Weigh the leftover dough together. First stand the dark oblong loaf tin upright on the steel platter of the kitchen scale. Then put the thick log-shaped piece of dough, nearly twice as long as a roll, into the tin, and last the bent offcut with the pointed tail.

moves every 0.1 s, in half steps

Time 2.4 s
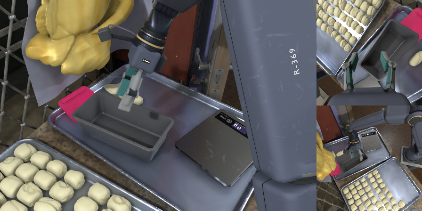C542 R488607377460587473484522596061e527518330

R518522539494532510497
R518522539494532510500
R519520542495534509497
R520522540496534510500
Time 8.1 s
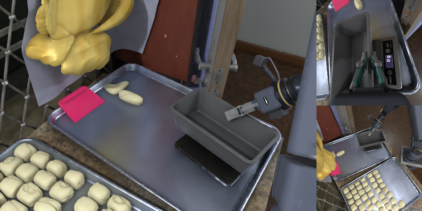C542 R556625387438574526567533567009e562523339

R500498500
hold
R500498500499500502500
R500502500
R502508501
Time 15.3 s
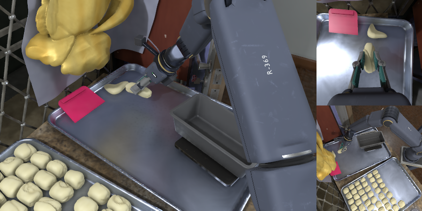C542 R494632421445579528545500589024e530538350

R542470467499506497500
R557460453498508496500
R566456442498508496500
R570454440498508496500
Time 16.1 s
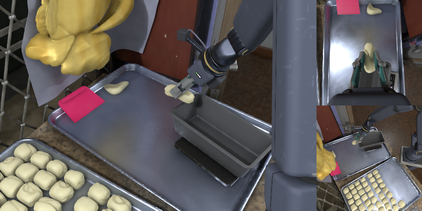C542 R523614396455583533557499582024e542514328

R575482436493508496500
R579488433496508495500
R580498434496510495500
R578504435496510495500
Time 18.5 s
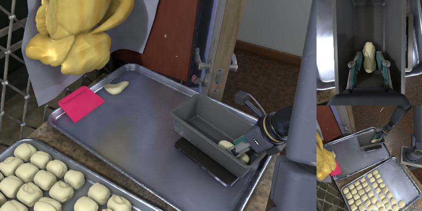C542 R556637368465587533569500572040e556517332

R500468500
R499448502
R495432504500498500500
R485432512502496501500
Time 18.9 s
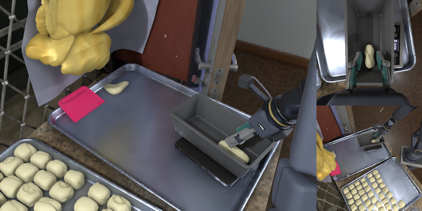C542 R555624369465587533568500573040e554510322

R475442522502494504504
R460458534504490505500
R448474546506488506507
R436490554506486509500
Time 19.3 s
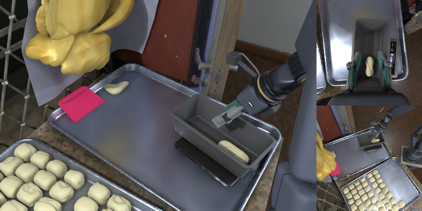C542 R547616376460585533564500577046e551508316

R429500562507484511504
R427504565507482511500
R424506566508482510503
R424508566510484511500
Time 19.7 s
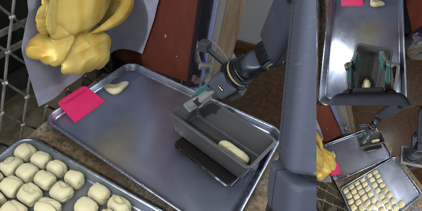C542 R529617392448580531551500586053e547513327

R425510564509484512503
R426514563507482511500
R427518565507482511504
R427522565506484513500
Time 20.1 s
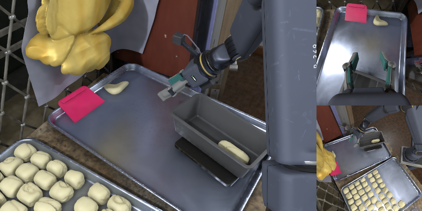C542 R512621406437573527539500592060e544522339

R428524564504484512504
R429528562505484510500
R429530562506484513503
R431530563506484513500
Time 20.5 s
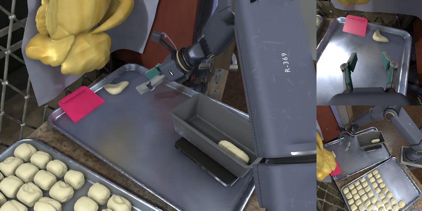C542 R496627420428567520527501596066e540537352

R431532563504484512503
R432532561504486512500
R438530555504488512500
R453522542502490508500
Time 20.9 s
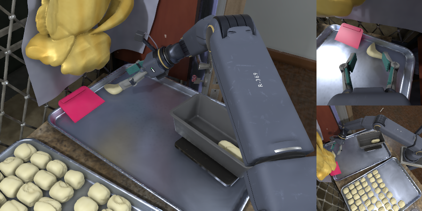C542 R481633433421560512515501599069e535558362

R472514527501494506500
R487506513
R497502505
hold
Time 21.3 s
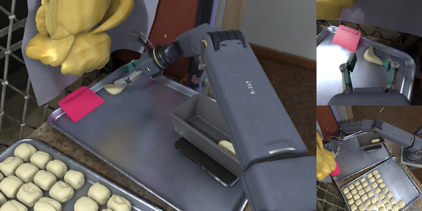C542 R479634435420559510514501599069e534566364

hold
hold
hold
R500500500500500500510
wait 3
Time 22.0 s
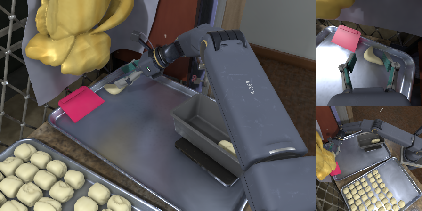C542 R479634435420559511514501599071e534566364

hold
hold
R499508502501502498500
R497520505501506498500
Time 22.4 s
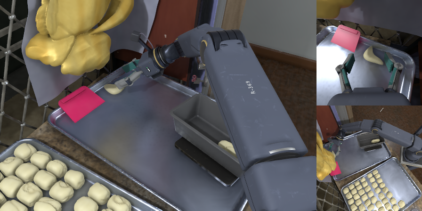C542 R479635436420559512514500599079e534566364

R493530507499508497500
R489538510499508494500
R488538509
R491530504501502498500
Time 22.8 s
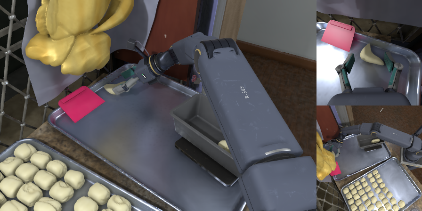C542 R477643437423561515519500598079e532572364

R494516501
R497506501
hold
hold
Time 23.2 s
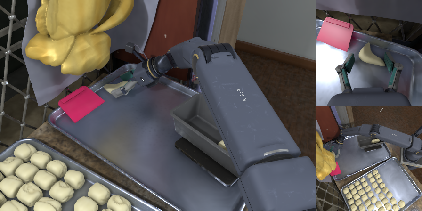C542 R476645437423562516520500598079e532573364

R500498500500500500460
R500498500500500500460
R500500500500500500460
hold
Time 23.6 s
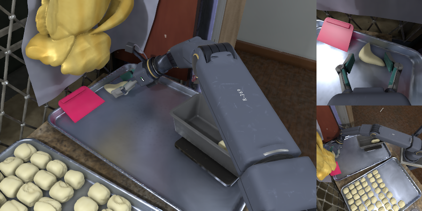C542 R476645438423562516520500598079e532573364

hold
R500500500500500500460
R500500500500500500460
R500500500500500500460
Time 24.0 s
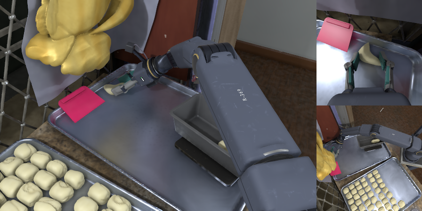C542 R476645438423562516520500598050e532573364

R500500500500500500490
R500502500500500500490
R500502500500500500490
R498502499498500499490
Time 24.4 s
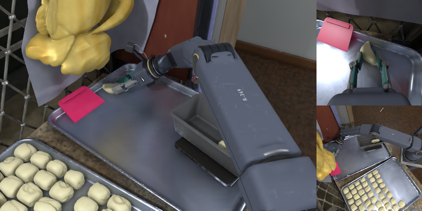C542 R476645438423562516520500598039e532573364

hold
hold
hold
hold
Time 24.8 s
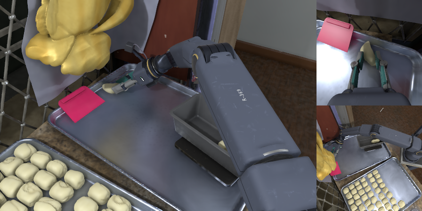C542 R476645438423562515520500598027e531573364

hold
hold
R500502500500500500497
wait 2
R500502500500500500496
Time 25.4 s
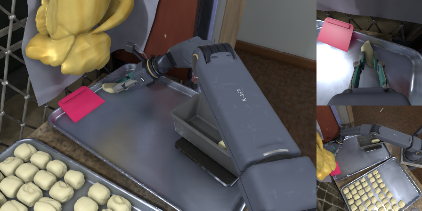C542 R476645438423562515520500598020e531573364

R500502500500500500509
hold
R503496499
R506486499
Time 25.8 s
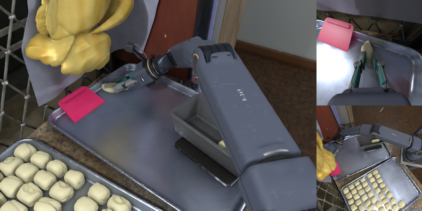C542 R476645437423562515520500598019e532573364

R513472498
R521458496
R524456496e505456491
R521464496
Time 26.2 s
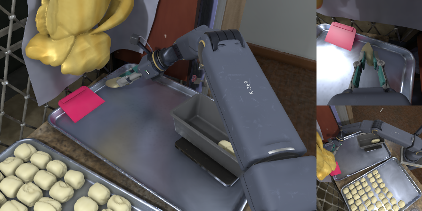C542 R480638437423562516520500598020e533565363

R514476497
hold
hold
hold
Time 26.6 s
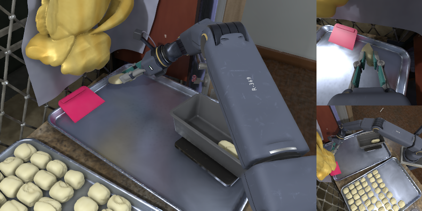C542 R482634436423562516520500598020e534562363

R511494490500502500500
R523486479499506497500
R540476466499510497500
R554468451499512494500
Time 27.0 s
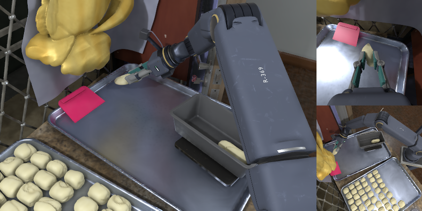C542 R489630430425563520526500597020e536552360

R562464442497514493500
R566464439497514493500
R566466439497514493500
R567468438495516492500
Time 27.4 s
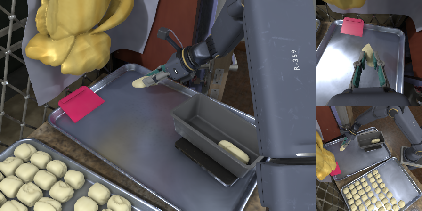C542 R503622417431567528537500593020e542533349

R568472436495516492500
R569474437495516492500
R570478435495516492500
R572484436495516492500e512456446
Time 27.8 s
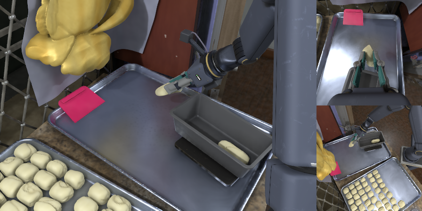C542 R519616402439572535549500587020e547520336

R570488435495514492500
R568492436494514494500
R562502445494514494500
R554514451496512495500
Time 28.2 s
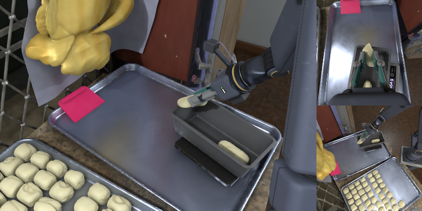C542 R532615390446575538558500582020e550512326

R541532464498510496500
R526550476498506496500
R515564488
R505568496
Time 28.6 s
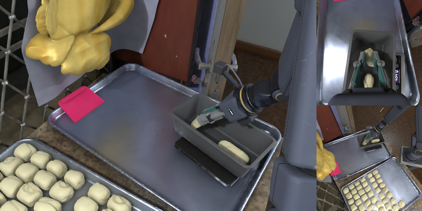C542 R538628384449577540562500579020e553515331

R501562498
R501550498
R500534500
R500518500500502500516
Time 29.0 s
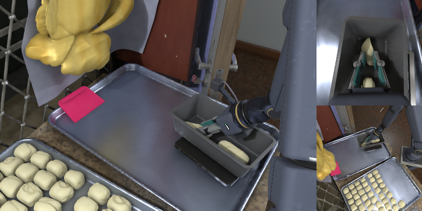C542 R538637384449576540562500579020e554523340

R500508500
hold
hold
hold
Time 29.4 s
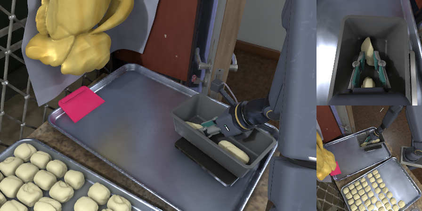C542 R538638384450576540562500578026e554524341

hold
R500500500
hold
hold
